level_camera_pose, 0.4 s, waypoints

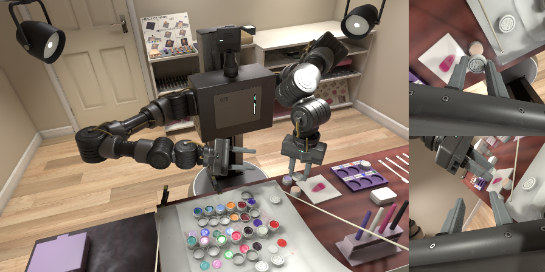R 106 510 594, 99 12 -8, -14 67 -73, 42. L 241 543 551, -1 100 0, -85 -1 52, 30. Base. Camera 623, -5 57 82, 100 8 0
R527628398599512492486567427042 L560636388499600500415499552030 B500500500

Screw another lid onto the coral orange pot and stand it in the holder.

R523631404598502481481509402042 L560638387500600500415500552001
